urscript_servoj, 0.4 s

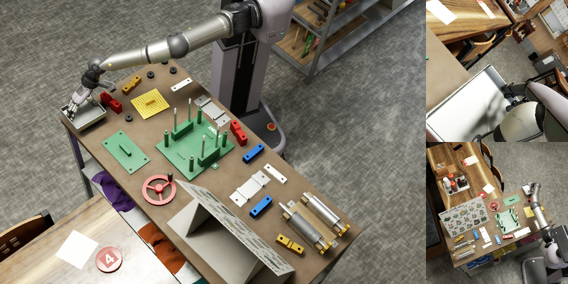R joints 113 69 -79 49 -87 46 123, 95 -791 55, 0 0 -100, 29 -96 0, 81, tips 18 -9 104, 20 101 98, 4 102 103, -10 82 102. Torso joints 766. Base. Camera 1312 -909 1646, -47 27 -84, 41 91 6
servoj([1.9699, 1.2043, -1.3741, 0.8577, -1.5123, 0.8077, 2.1478])
rq_move(0)
set_thumb([0.018, -0.009, 0.104])
set_index([0.020, 0.101, 0.098])
set_middle([0.004, 0.102, 0.103])
set_ring([-0.010, 0.082, 0.102])
set_torso([0.766])
set_base([0.000, 0.000, 0.0000])

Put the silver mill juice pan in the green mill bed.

servoj([1.9967, 1.1418, -1.4359, 0.9320, -1.4809, 0.8369, 2.1365])
set_thumb([0.021, -0.030, 0.092])
set_index([0.020, 0.107, 0.094])
set_middle([0.003, 0.119, 0.094])
set_base([0.000, 0.000, 0.0004])
